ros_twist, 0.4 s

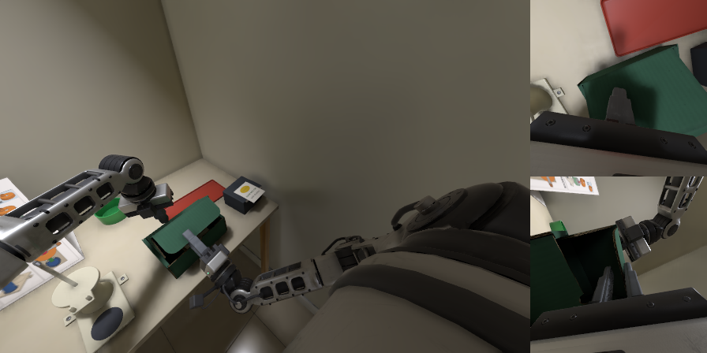R 447 -53 140, 89 25 38, -37 -10 93, 20. L 558 -16 133, 9 -9 -99, -32 -95 5, 0. Base. Head -38 40. Camera 107 -52 578, 60 -47 -64, -61 -79 0

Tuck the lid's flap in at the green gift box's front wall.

right_twist: {linear: {x: 0.006, y: 0.001, z: -0.016}, angular: {x: -0.19, y: 0.66, z: 0.00}}
right_gripper: {position: 0.027}
left_twist: {linear: {x: 0.000, y: 0.000, z: 0.000}, angular: {x: 0.00, y: 0.00, z: 0.00}}
left_gripper: {position: 0.004}
cmd_vel: {linear: {x: 0.000, y: 0.000}, angular: {z: 0.000}}
head: {pan: 0.00, tilt: 0.00}
